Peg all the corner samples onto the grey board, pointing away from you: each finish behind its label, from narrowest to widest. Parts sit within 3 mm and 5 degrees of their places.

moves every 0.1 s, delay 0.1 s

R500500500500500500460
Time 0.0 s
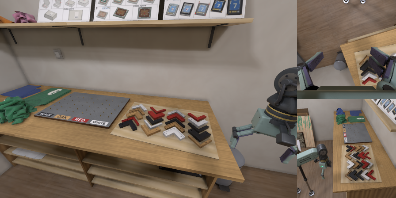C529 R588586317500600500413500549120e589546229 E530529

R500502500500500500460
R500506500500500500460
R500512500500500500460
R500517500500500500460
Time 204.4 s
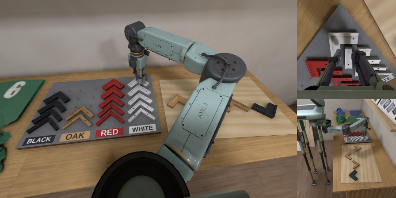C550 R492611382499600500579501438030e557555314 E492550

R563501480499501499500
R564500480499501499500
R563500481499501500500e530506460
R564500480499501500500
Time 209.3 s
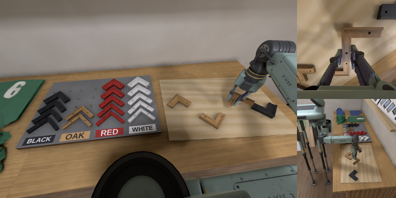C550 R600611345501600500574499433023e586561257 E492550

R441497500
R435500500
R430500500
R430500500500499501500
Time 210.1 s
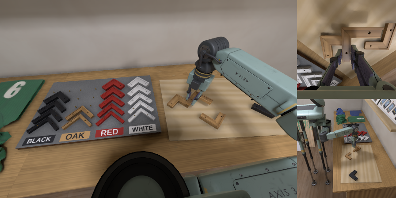C550 R545610345501600500575500434023e584556263 E492550

R429500500
R429500500
R430500500499499501500
R429500500e479490549
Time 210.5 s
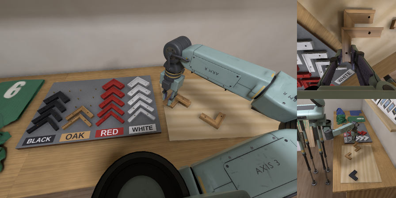C550 R516610345501600500576500435023e578550280 E492550

R430500501500499501500e474491550
R430500500e469490550
R429500500e465500554
R429499500500499500500e460508557
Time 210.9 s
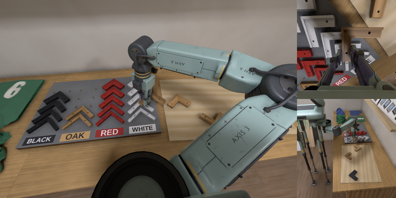C550 R487610345500600500576499435023e566547301 E492550

R430500501e455505553
R431500500
R429500500501499501500
R430500500
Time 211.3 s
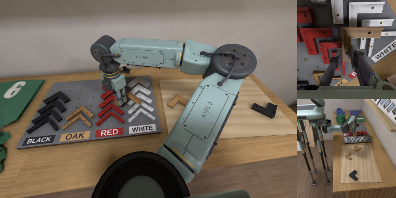C550 R458610345501600499577499436023e544547321 E492550

R430499500e440507535
R431499500500499501500e440517532
R431501500e436514526
R433503500e437506517
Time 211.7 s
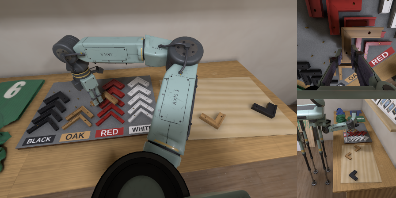C550 R428610344501600499578499437023e518550334 E492550

R439504500e441504511
R450507501501499501500
R462510501
R478512501
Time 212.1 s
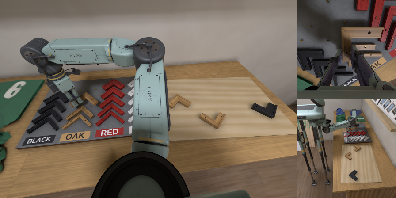C550 R407613344501600499578499438023e497553338 E492550

R490511501
R497509501
R500507501
R501505501
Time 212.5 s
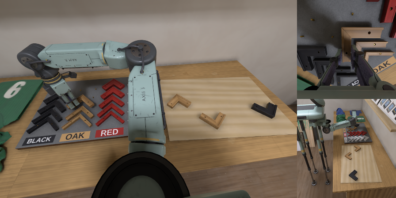C550 R404617344500600500578500438023e494554338 E492550

hold
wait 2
R500501500
R500503500
R500505500
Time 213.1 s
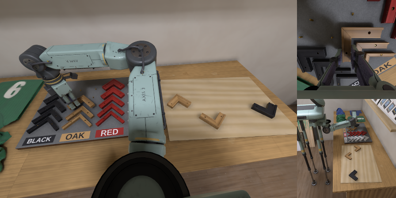C550 R404618344500600500578500438023e494555338 E492550

R500505500
R500505500
R500505500
R500506500
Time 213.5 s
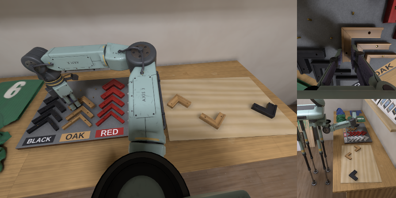C550 R404620344500600500578500438023e494556338 E492550

R500505500
R501505500
R501503500
R500502500
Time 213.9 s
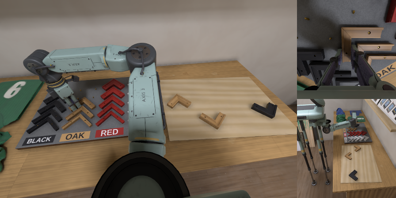C550 R404622344500600500578500438023e494557339 E492550

hold
hold
R500502500500500500510
R500502500500500500504
hold
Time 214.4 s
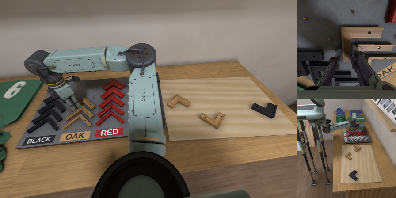C550 R404622344500600500578500438028e494557339 E492550

hold
R500497501
R500495501
R500490500
R500486500
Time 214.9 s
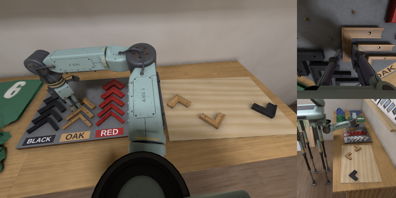C550 R404621345500600500578500438027e494556338 E492550

R502483500500499500508
R504482500500498500500
R512484499500494500500
R524488499500488500500
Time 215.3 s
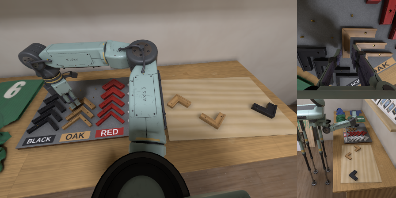C550 R405614345500600500580500440035e497553338 E492550

R539493499500482500500
R552497499500476500500
R561499499500471500500e559508492
R568500498499468499500e565512488
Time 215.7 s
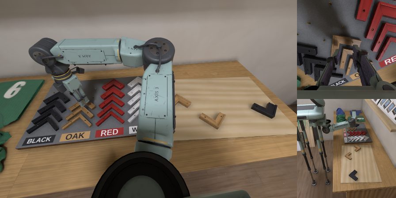C550 R423611344499600501594501465035e517553335 E492550

R568501497499468499500e563512482
R570501497499467499500e564514477
R570500497500466499500e563516471
R568500497500467500500e558518467
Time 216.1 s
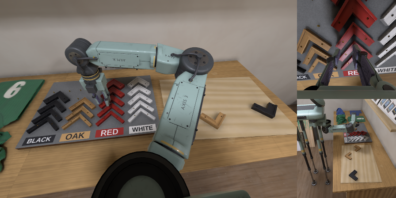C550 R451611343499600500599501511035e543559326 E492550

R570500497500467499500e558520461
R568500496499468499500e552510456
R567501495499467499500e548502449
R569500495500467499500e545497442
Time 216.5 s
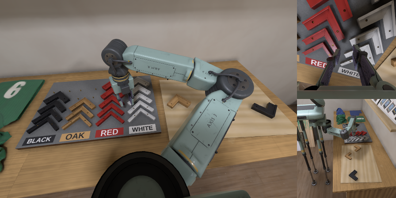C550 R480611341499600500584500555035e567564307 E492550

R569500495500467499500e539497440
R570500494500466499500e533498438
R569500494499466499500e527499440
R569500494500467499500e521498440
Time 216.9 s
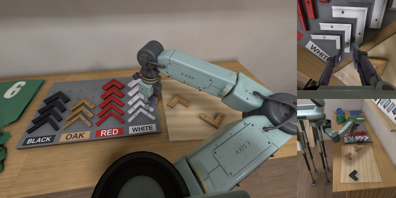C550 R509611339500600501549500587035e581564281 E492550

R567500493500468499500e515497443
R568500493500467499500e511503448
R567500493500467499500e506497452
R567500493500467499500e504501458
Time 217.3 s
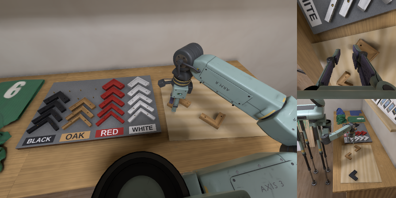C550 R537611336500600500504500600035e586564259 E492550

R569500492500466499500e502503462
R567501492500467500500e499497468
R568502492500467499500e499498473
R563503492500469499500
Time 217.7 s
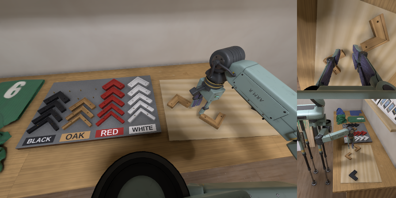C550 R565612332499600500458499591035e586564244 E492550

R555507492500473499500
R543510494500478499500
R528512496500485499500
R515513499500491499500
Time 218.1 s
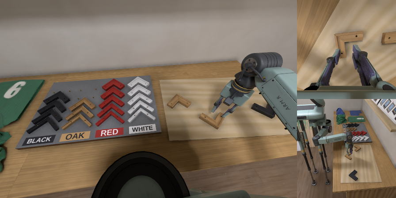C550 R586615329499600500429499571035e586569240 E492550

R506512501
R502509501
R500506501
R500503500
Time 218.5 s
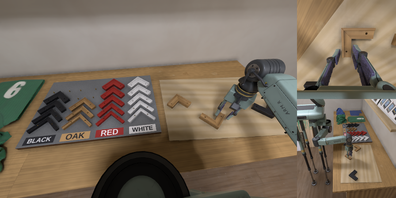C550 R589619329500600500426500567035e587571240 E492550

hold
hold
hold
R499502500
R500505500
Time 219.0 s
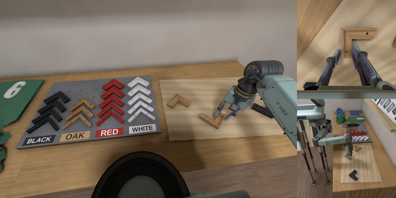C550 R589619329500600500426500567035e587571239 E492550

R500509500
R500511499
R500510499
R500508500
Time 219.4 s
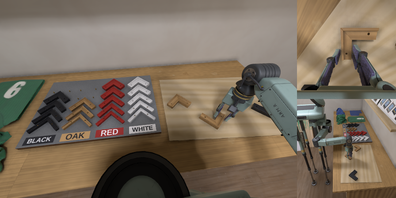C550 R589623329500600500426500567035e587573239 E492550

R500506501
R500503500500500500486
R500501500
hold
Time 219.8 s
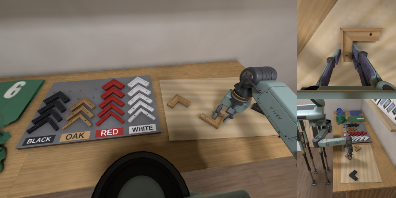C550 R589625329500600500426500567032e587574239 E492550

hold
hold
hold
hold
